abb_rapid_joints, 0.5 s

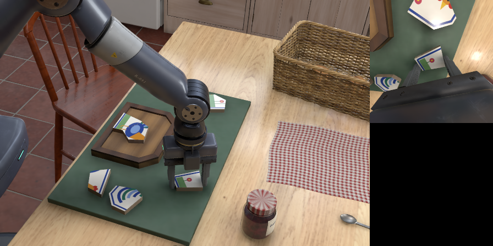R joints -12 54 77 0 48 -96, 562 111 32, 0 0 -100, 95 32 1, 62. Torso joints 479. Base. Camera 681 -682 849, -13 77 -63, 98 19 3
MoveAbsJ [-12.4,54.4,76.9,0.2,48.4,-96.2], vmax, fine, tool0;
g_MoveTo 61.9;
Set_torso [478.9];
Set_base [0.0,0.0,0.0];

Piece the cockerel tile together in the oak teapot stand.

MoveAbsJ [-12.6,52.8,77.1,0.0,49.8,-95.9], vmax, fine, tool0;
g_MoveTo 55.5;
Set_base [0.0,-0.1,0.0];
